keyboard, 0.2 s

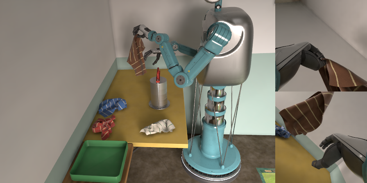R 42 663 1666, -57 82 -3, -82 -57 -4, 60, tips 15 9 124, 21 84 125, 4 84 125. L -40 408 1513, -64 50 58, 37 86 -34, 0, tips 16 -42 122, 21 -56 124, 4 -57 124. Base. Camera 865, -4 48 87, 100 8 0

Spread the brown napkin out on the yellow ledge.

-
